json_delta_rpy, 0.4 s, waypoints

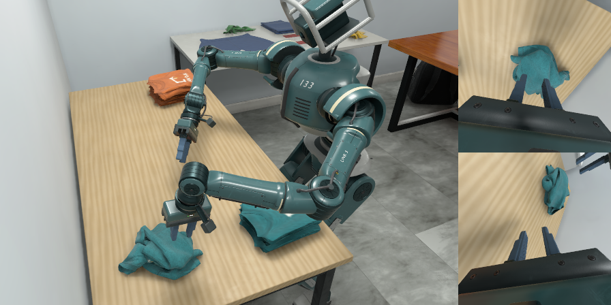R 509 -46 904, 44 62 -64, 36 53 76, 30. L 595 286 907, 17 -18 -97, 98 9 15, 32. Base. Camera 707 940 1619, -29 -77 -57, -94 35 0

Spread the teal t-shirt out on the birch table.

{"left": {"position": {"x": -36.7, "y": 35.6, "z": -34.4}, "rotation": {"roll": -7.1, "pitch": 4.7, "yaw": 7.8}}, "base": {"forward": 0.2, "left": 0.0, "turn_left": 0.0}}
